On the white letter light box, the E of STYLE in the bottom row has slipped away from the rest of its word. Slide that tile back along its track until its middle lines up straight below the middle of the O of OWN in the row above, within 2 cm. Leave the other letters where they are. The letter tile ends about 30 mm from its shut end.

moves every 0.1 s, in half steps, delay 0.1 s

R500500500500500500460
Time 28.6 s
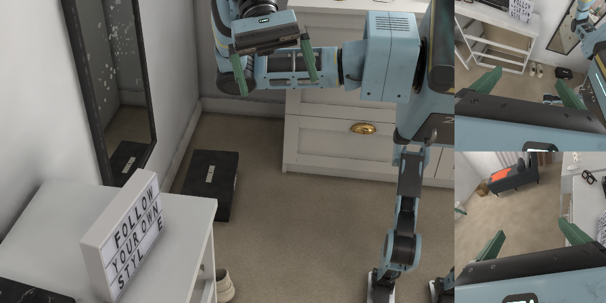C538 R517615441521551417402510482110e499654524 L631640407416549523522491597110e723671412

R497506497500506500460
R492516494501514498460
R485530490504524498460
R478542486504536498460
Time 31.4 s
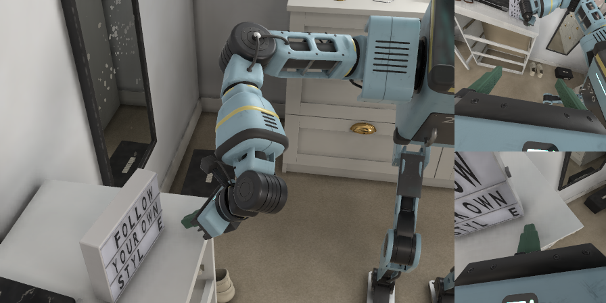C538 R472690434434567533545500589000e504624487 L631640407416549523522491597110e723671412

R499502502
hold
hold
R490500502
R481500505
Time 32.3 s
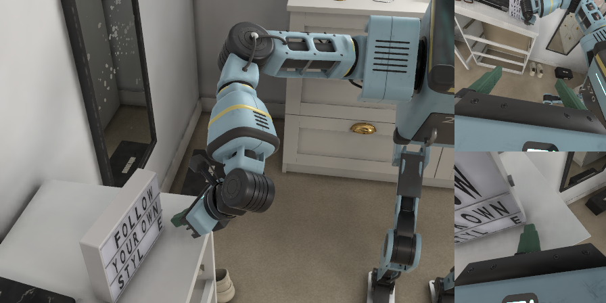C538 R466690436434567533545500589000e503625490 L631640407416549523522491597110e723671412

R485500506
R490500502
R494500500
R495500496
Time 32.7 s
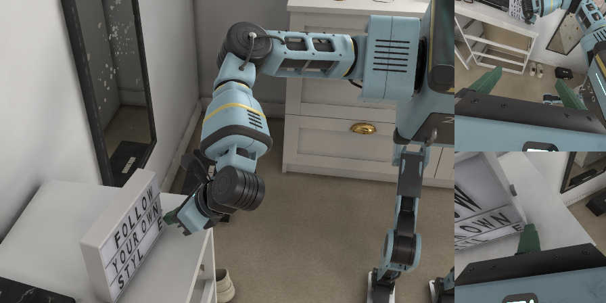C538 R463690437434567533545500589000e502625491 L631640407416549523522491597110e723671412

R496500492
R496500486
R493500481
R491500477e506506474
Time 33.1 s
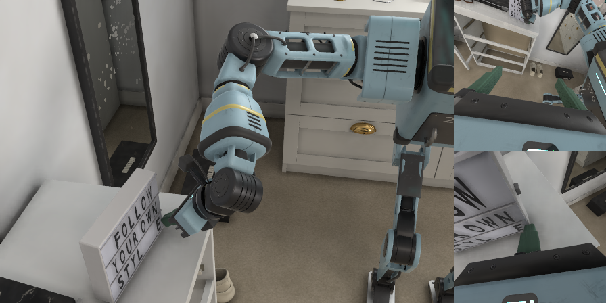C538 R462690436434567533545500589000e503625489 L631640407416549523522491597110e723671412

R489500473
R488500474
R489498473500500500500
R491500474
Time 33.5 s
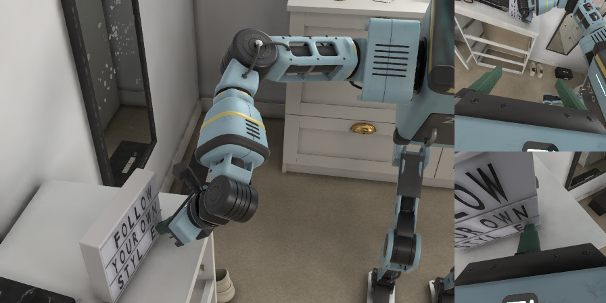C538 R459690430434567533545500589000e505626483 L631640407416549523522491597110e723671412

R491500477
R493500484
R496500489
R498500493
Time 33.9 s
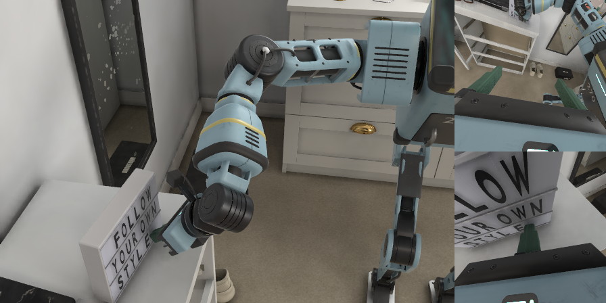C538 R457690425434567534545500589000e507626478 L631640407416549523522491597110e723671412

R502500494
R511500496
R524496494
R532494490
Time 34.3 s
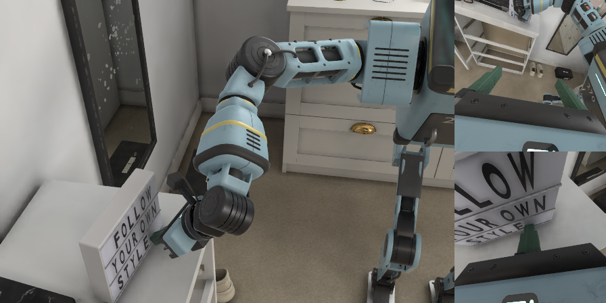C538 R458690424434568533545500589000e508626477 L631640407416549523522491597110e723671412

R530492492
R525492495
R514494496
hold
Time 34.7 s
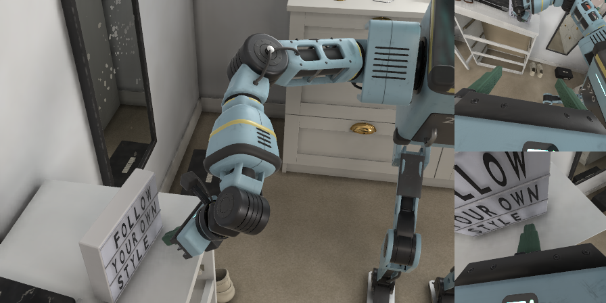C538 R465689422434567533545500589000e509624476 L631640407416549523522491597110e723671412

hold
hold
R518490494500500500540
R538478485500500500540
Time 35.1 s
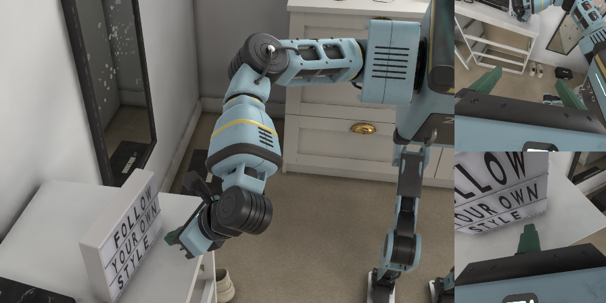C538 R465688422434567534545500589000e509624475 L631640407416549523522491597110e723671412

R552464478500500500540
R558456478500500500540e513480487
R552454481500500500540
R540458487500502500540
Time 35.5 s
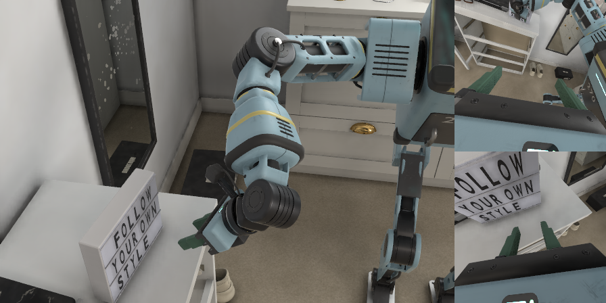C538 R477680418434567533545500589050e511620473 L631640407416549523522491597110e723671412

R529466490500502500540
R519478493501500498538
R508490496
hold
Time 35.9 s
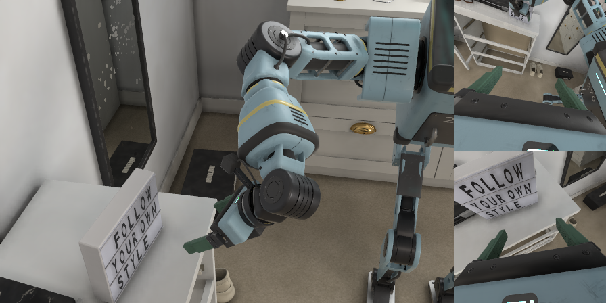C538 R483674416434568534545500589108e514616472 L631640407416549523522491597110e723671412

hold
hold
hold
hold
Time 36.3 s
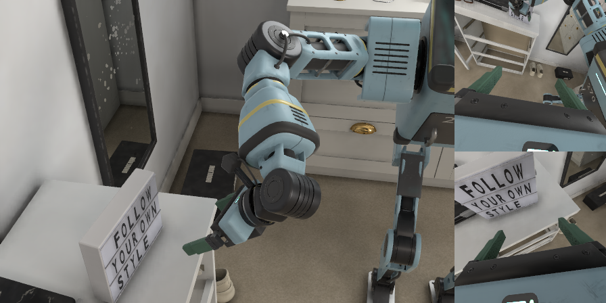C538 R483674416434568534545500589110e514616471 L631640407416549523522491597110e723671412

hold
hold
hold
hold
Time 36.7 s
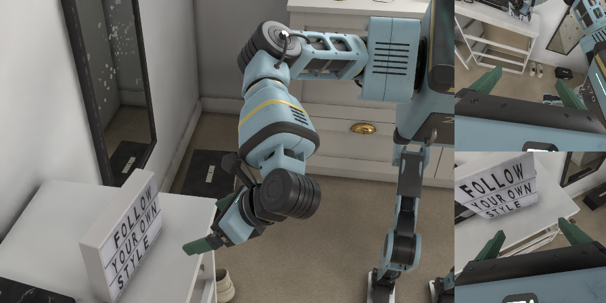C538 R483674416434568534545500589110e514616471 L631640407416549523522491597110e723671412

done
